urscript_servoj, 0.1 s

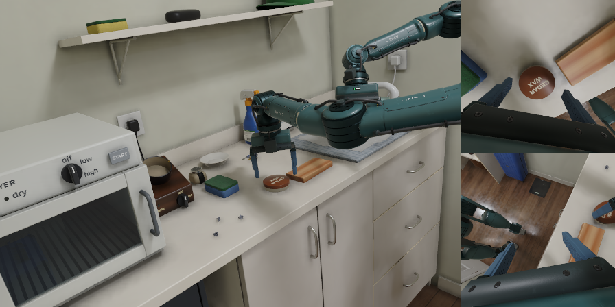R joints 108 -3 -115 64 -31 66 -77, 447 135 151, -30 40 -87, 80 60 1, 94. L joints 78 34 -72 52 77 -93 -32, 601 323 50, -2 -2 -100, -74 -67 3, 100. Torso joints 429. Camera -98 982 480, 76 -55 -35, -62 -77 -14
servoj([1.8935, -0.0564, -2.0114, 1.1224, -0.5423, 1.1559, -1.3457]) # right
rq_move(37) # right
servoj([1.3558, 0.6007, -1.2653, 0.9002, 1.3454, -1.6181, -0.5644]) # left
rq_move(23) # left
set_torso([0.429])

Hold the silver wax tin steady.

servoj([1.3226, 0.6060, -1.2714, 0.9112, 1.3203, -1.5682, -0.5870]) # left
